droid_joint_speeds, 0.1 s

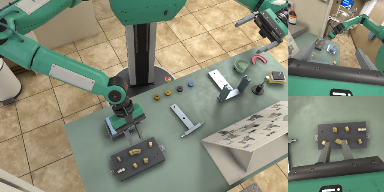R joints 102 39 -118 110 -120 48 63, 638 -134 104, 49 21 -84, 39 -92 0, 30. L joints -8 56 27 128 -48 59 -36, 430 294 332, 33 -94 -7, -92 -34 20, 110. Torso joints 667. Base. Camera 954 -160 899, -52 9 -85, 17 99 0

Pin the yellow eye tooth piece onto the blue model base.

[0.00, -0.02, -0.05, -0.30, 0.62, -0.46, -1.21, 0.73, 0.00, 0.00, 0.00, 0.00, 0.00, 0.00, 0.00, 0.00, 0.000, 0.000, 0.000, 0.00]
